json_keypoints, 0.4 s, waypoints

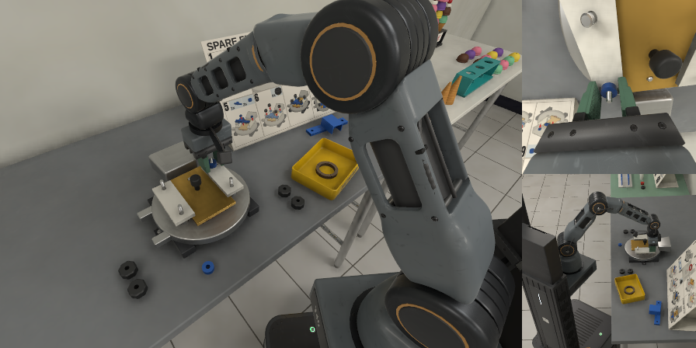R 379 -380 83, 0 -1 -100, 83 55 0, 30. Base. Camera 311 108 529, -8 -70 -71, -100 9 2
{"arm": {"points": [378.5, -378.1, 203.1, 358.1, -393.4, 83.3, 399.7, -366.0, 83.0]}, "base": [0.0, 0.0, 0.000]}

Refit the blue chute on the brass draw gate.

{"arm": {"points": [378.5, -378.1, 215.0, 348.9, -399.4, 95.2, 408.8, -360.1, 94.8]}, "base": [0.1, 0.0, 0.000]}
